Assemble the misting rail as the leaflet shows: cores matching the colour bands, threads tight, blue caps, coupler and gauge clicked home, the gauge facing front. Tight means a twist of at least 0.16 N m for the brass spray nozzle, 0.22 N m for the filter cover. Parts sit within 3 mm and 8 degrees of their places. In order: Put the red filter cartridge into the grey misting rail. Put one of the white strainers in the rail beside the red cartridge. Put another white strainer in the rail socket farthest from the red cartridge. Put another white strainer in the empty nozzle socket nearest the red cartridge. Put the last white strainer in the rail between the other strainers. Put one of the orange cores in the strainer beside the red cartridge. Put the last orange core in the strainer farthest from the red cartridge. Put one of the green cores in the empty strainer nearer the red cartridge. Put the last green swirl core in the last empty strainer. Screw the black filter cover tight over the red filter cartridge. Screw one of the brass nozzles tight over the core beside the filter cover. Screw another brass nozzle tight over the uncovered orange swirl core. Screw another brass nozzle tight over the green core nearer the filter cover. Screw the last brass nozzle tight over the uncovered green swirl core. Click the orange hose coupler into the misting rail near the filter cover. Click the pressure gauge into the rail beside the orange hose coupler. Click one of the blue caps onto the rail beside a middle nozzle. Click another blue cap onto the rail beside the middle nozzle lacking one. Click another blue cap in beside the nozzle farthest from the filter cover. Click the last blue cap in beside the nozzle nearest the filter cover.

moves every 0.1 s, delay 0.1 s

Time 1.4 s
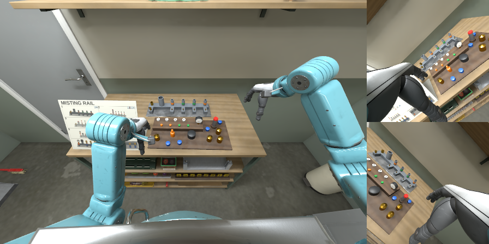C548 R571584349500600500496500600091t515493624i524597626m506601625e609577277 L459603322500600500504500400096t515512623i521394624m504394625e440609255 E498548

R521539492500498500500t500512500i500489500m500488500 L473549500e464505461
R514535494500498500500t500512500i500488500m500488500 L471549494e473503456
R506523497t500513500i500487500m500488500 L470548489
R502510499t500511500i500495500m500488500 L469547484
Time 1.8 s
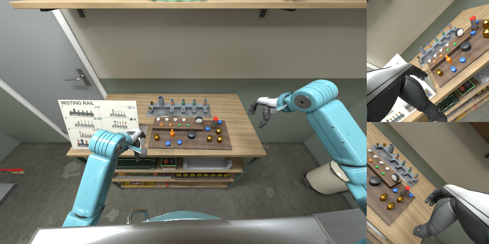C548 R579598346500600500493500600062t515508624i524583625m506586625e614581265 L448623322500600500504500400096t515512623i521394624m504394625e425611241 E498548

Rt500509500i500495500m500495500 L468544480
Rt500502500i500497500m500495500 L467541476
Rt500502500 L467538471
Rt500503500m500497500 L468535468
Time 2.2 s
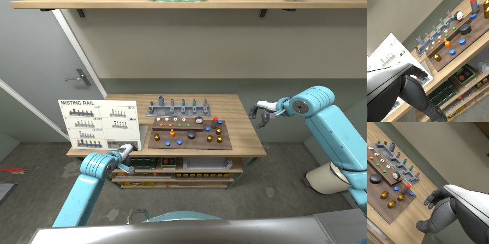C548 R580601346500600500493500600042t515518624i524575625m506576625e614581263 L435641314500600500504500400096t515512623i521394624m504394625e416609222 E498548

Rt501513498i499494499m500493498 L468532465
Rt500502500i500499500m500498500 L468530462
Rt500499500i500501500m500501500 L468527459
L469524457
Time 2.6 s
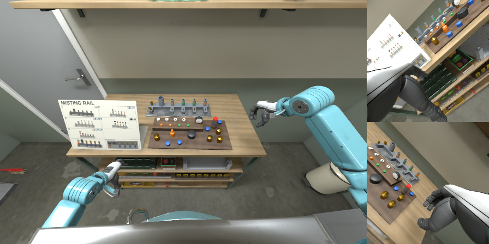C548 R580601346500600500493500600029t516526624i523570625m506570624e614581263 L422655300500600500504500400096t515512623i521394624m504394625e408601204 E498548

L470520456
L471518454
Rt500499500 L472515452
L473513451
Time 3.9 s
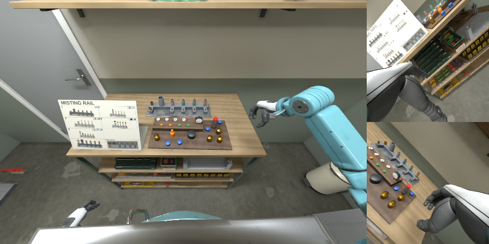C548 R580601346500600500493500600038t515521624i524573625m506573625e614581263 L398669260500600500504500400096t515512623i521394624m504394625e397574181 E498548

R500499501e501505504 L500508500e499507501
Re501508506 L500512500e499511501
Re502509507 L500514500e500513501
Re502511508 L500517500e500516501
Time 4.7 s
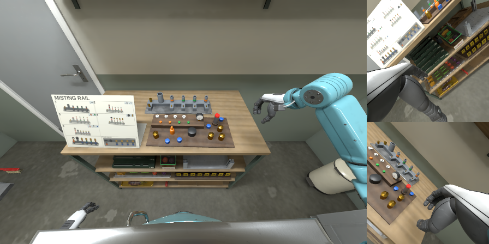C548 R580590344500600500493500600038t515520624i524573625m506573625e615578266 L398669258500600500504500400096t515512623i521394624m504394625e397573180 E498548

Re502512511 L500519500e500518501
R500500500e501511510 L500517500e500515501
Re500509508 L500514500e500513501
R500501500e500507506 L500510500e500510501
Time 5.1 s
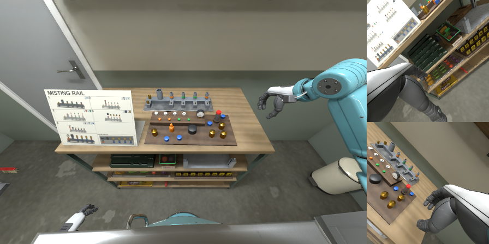C548 R580581342500600500493500600038t515520624i524573625m506573625e616574268 L398669256500600500504500400096t515512623i521394624m504394625e397572178 E498548

Re500505503 L500507500
hold
hold
hold
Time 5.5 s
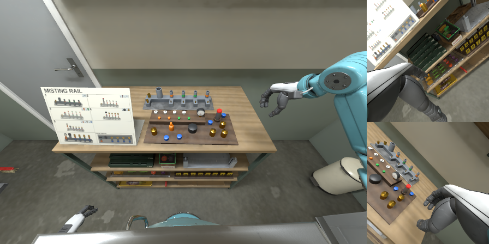C548 R580578341500600500493500600038t515520624i524573625m506573625e616573269 L398669255500600500504500400096t515512623i521394624m504394625e397572178 E498548

hold
B502500503
B510499514
B522498530
B534497545
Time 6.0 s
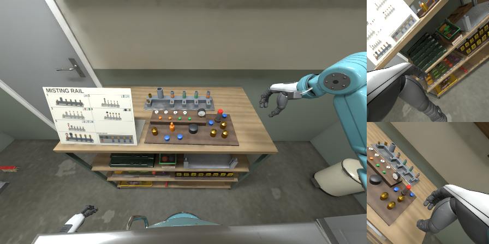C548 R580578341500600500493500600038t515520624i524573625m506573625e616574270 L398669256500600500504500400096t515512623i521394624m504394625e397572179 E498548

R500502503 B543497557
B548497565
B549497568
B548498566
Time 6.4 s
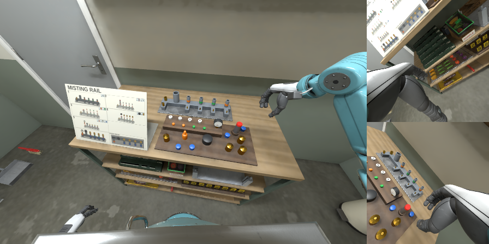C548 R580579341500600500493500600038t515520624i524573625m506573625e615573275 L398669255500600500504500400096t515512623i521394624m504394625e398572178 E498548

B544498559
B536498549
B525498535
B513499519
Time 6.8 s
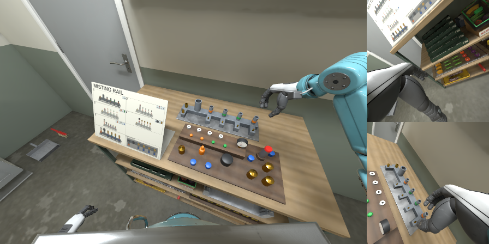C548 R580579341500600500493500600038t515520624i524574625m506573625e616573269 L398669255500600500504500400096t515512623i521394624m504394625e397572177 E498548

hold
L500500499
hold
hold
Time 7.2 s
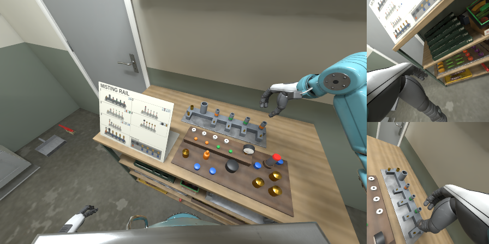C548 R580579341500600500493500600038t515520624i524574625m506573625e616573270 L398669255500600500504500400096t515512623i521394624m504394625e397572178 E498548

hold
hold
hold
E491499
E468497
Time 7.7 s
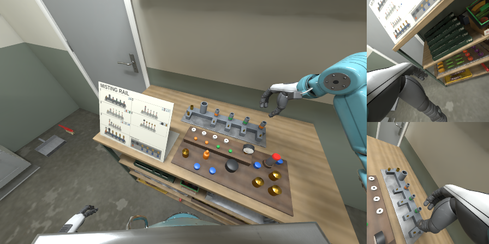C548 R580579341500600500493500600038t515520624i524574625m506573625e616573269 L398669255500600500504500400096t515512623i521394624m504394625e397572178 E498548

E437494
E413491
E407490
E422492
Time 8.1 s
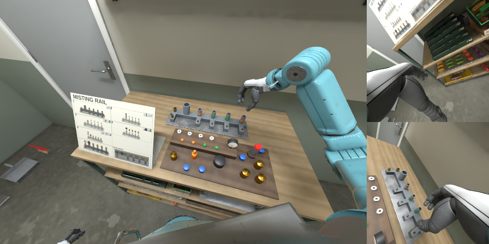C547 R556579355500600500472500596038t515520624i524574625m506573625e606574293 L395669233500600500525500403096t515512623i521394624m504394625e411572158 E486547

hold
hold
hold
hold
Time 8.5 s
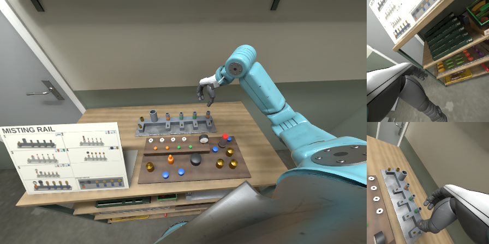C546 R522580366500600500448500585038t515520624i524574625m506573625e586574319 L399670206500600500549500413096t515512623i521394624m504394625e434573137 E471546

hold
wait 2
R510504495
R521509489
R532518483
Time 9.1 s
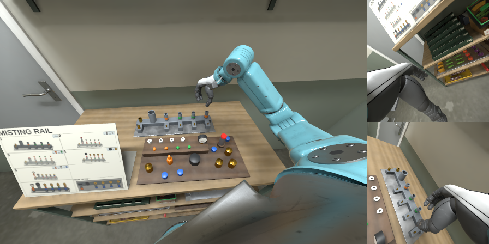C545 R521580366500600500447500585038t515520624i524574625m506573625e587574318 L399670205500600500550500413096t515512623i521394624m504394625e435573136 E470546

R538528479e536512456
R539535478e530520448
R538539479e520525444
R535543481
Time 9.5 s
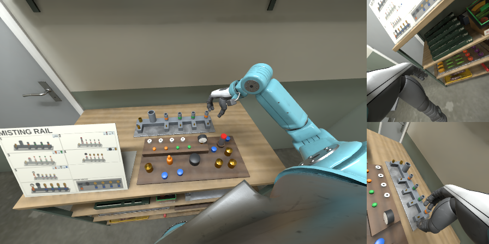C545 R536591357499600500447499585038t515520624i524574625m506573625e601579301 L399670205500600500550500413096t515512623i521394624m504394625e434573137 E470546

R532545484
R523541488
R513534493
R504522497
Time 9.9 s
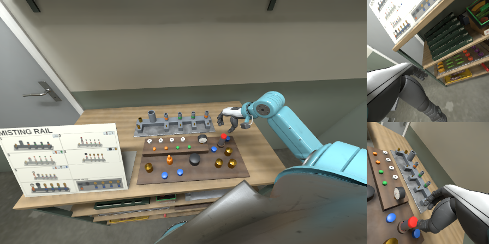C545 R549608351499600500447500585038t515520624i524574625m506573625e604589279 L399670205500600500550500413096t515512623i521394624m504394625e434573137 E470546

R501511500
R500504500
hold
hold
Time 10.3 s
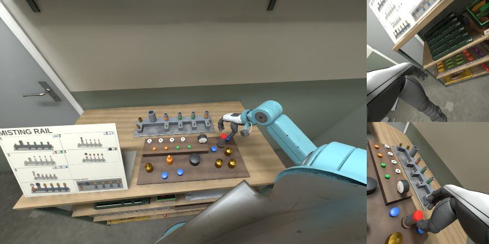C545 R551615350500600500447500585038t515520624i524574625m506573625e604590275 L399670205500600500550500413096t515512623i521394624m504394625e435573137 E470546

hold
R499506500
R499512500
R500515500
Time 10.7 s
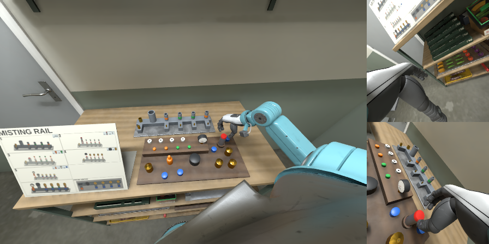C545 R550616350500600500447500585038t515520624i524574625m506573625e604590275 L399670205500600500550500413096t515512623i521394624m504394625e435573137 E470546

R500514500
R500511500
R500507500
R500504500
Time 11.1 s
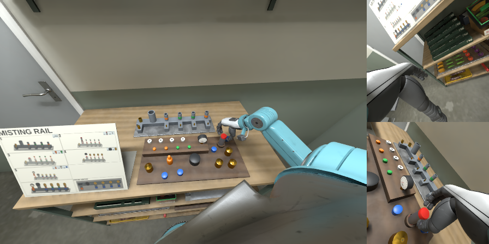C545 R550621350500600500447500585038t515520624i524574625m506573625e603592272 L399670205500600500550500413096t515512623i521394624m504394625e435573137 E470546

hold
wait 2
R500499500500499500500t500505500i500496500m500495500
hold
Ri500496500
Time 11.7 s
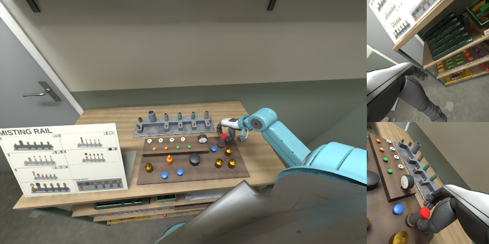C545 R550622350500600500447500585037t515521624i524573625m506573625e603592272 L399670205500600500550500413096t515512623i521394624m504394625e435573137 E470546

Rt500504500i500496500m500495500
Rt500503500i500496500m500495500
Rt500503500i500496500
Rt500499500i500496500m500501500
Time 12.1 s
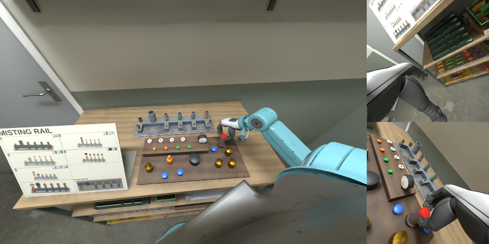C545 R550622350500600500446500584027t515526624i524568625m506567625e603592272 L399670205500600500550500413096t515512623i521394624m504394625e435573137 E470546

Ri500495500
Rt500504499i500499500m500497499
R500499500t501511498i499498499m500494498
R500489500
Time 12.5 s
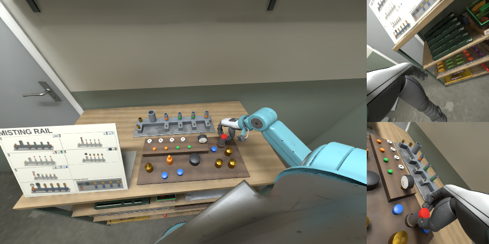C545 R550622350500600500446500584026t515525624i524564626m506567625e603592272 L399670205500600500550500413096t515512623i521394624m504394625e435573137 E470546

R499477501t501509498m500496499
R494463503t500509498i500496499m500495499
R488454505t500510497m500494498
R478451509i500495499
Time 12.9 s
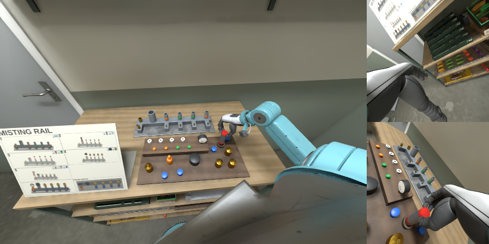C545 R549613350500600500446500584024t516527624i524566625m506566625e604590277 L399670205500600500550500413096t515512623i521394624m504394625e435573137 E470546

R470455512t500511498i499494499m500493498
R462462515t500512497
R457468518t500514496i499494498m500492497e480479555
R454474520t501516496i499493498m500492497e468486552
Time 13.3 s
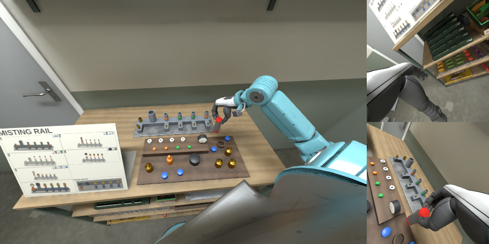C545 R537594355500600500446500584023t516527624i524565625m506565626e602581298 L399670205500600500550500413096t515512623i521394624m504394625e435573137 E470546

R451479521e458493546
R449483521e450498540
R447485521
R447489521
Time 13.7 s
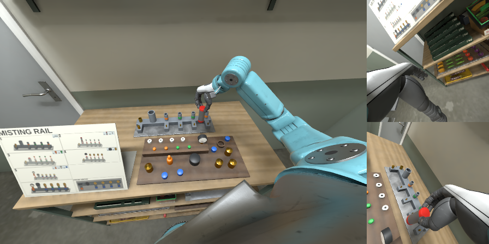C545 R520586362501600499447501585023t516528624i524565625m506565625e585577318 L399670205500600500550500413096t515512623i521394624m504394625e435573136 E470546

R447492521
R447496521
R446498521
R446500522
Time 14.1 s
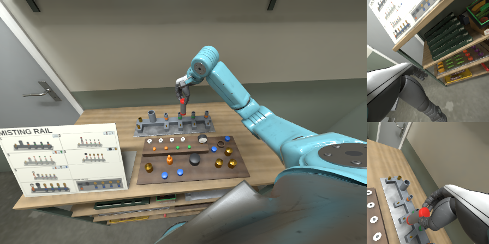C545 R495582372501600499447501584023t516528624i524565625m506565625e563575328 L399670205500600500550500413096t515512623i521394624m504394625e435573136 E470546

R447503522
R447506522
R447509521
R448513521
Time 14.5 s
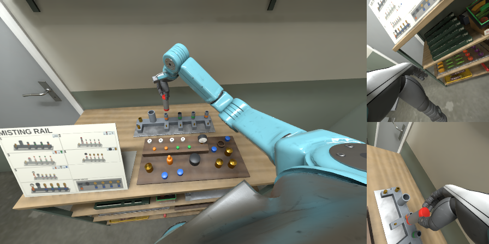C545 R473583381501600499446501584022t516528624i524565625m506565625e542569331 L399670205500600500550500413096t515512623i521394624m504394625e435573136 E470546

R452518520
R463522516
R476523510
R489518505
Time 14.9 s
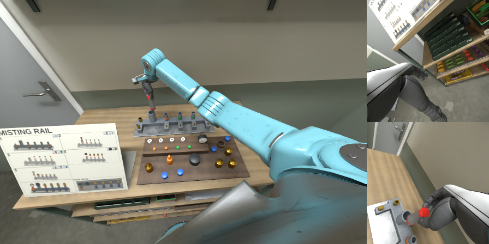C545 R453589389501600499446501584022t516528624i524565625m506565625e523562329 L399670205500600500550500413096t515512623i521394624m504394625e435573136 E470546

R496511502
hold
hold
hold
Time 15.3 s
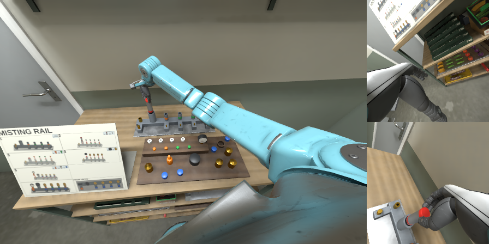C545 R450594390500600500446500584022t516528624i524565625m506565625e520562328 L399670205500600500550500413096t515512623i521394624m504394625e435573136 E470546

hold
hold
R500503500501501499500
R500505500502500498500
R499507500
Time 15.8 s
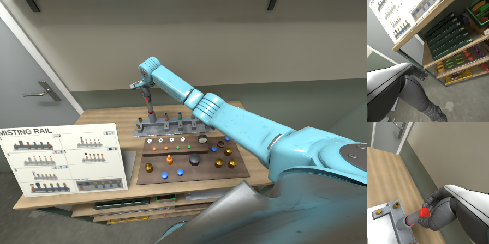C545 R450595390501600500447500585022t516528624i524565625m506565625e520563328 L399670205500600500550500413096t515512623i521394624m504394625e435573136 E470546

R499510500
R500516500
R500522500
R500524500
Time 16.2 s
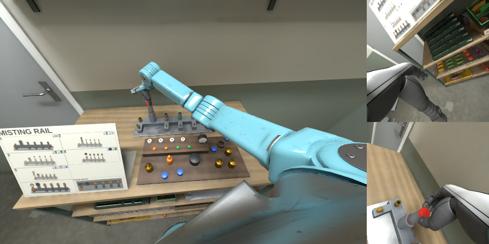C545 R450600390502600502446500584022t516528624i524565625m506565625e520564327 L399670205500600500550500413096t515512623i521394624m504394625e435573136 E470546

R500524500
R500524500
R500523500
R500516500
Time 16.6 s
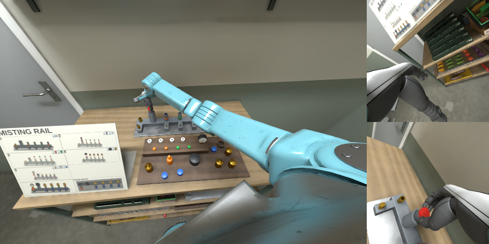C545 R450611390502600502446500584022t516528624i524565625m506565625e520568325 L399670205500600500550500413096t515512623i521394624m504394625e435573136 E470546

R500507500
R500502500
hold
hold
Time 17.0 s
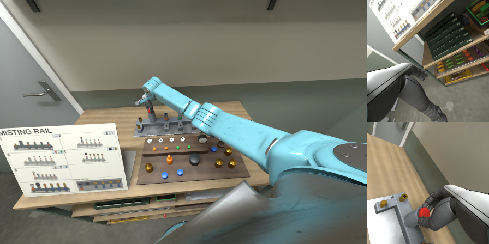C545 R450614390502600502446499584022t516528624i524565625m506565625e520569324 L399670205500600500550500413096t515512623i521394624m504394625e435573136 E470546

hold
Rt501508498i499497499m500495498
Rt500501500i500499500m500499500
Rt500499500i500501500m500501500
Rt500499500i500502500m500502500
Rt500498500i500503500m500503500
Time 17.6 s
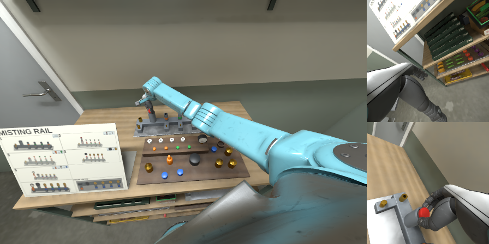C545 R450614390502600502446499584026t516526625i524566625m506566626e520569324 L399670205500600500550500413096t515512623i521394624m504394625e435573137 E470546

R500498500t500498500i500503500m500503500
R500489500t500495500i500505500m500506500
R500479498
R501477490m500503500
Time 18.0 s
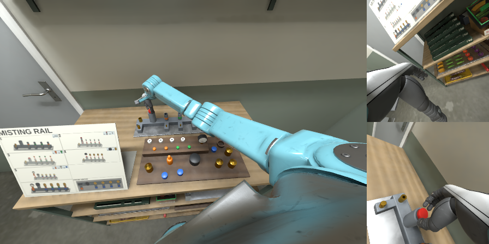C545 R450611390502600502446499584033t516523625i524570625m507571626e520569325 L399670205500600500550500413096t515512623i521394624m504394625e435573136 E470546

R501481478
R503494463499500500500i500501500e519519498
R503506452
R504518447t499500500
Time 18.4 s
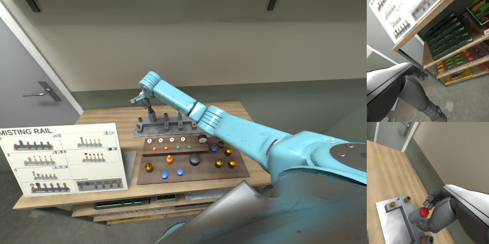C545 R451605379501600502446499584037t516520625i524573625m507573626e525573325 L399670205500600500550500413096t515512623i521394624m504394625e435573136 E470546

R503524447499500501500
R503530449
R503533454498500500500
R503532466
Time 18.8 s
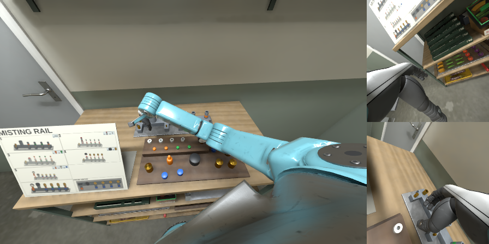C545 R452615357500600501446499584038t515520625i524573625m507573626e533586319 L399670205500600500550500413096t515512623i521394624m504394625e435573137 E470546

R501527478499500500500
R500519489
R500510496
hold
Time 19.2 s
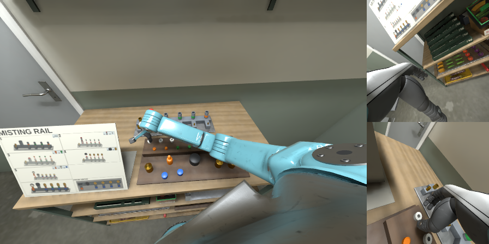C545 R453625349500600500447500585038t515520625i524573625m507573626e536593313 L399670205500600500550500413096t515512623i521394624m504394625e435573136 E470546

R500501501
hold
R500500500
R500501500
R500506500
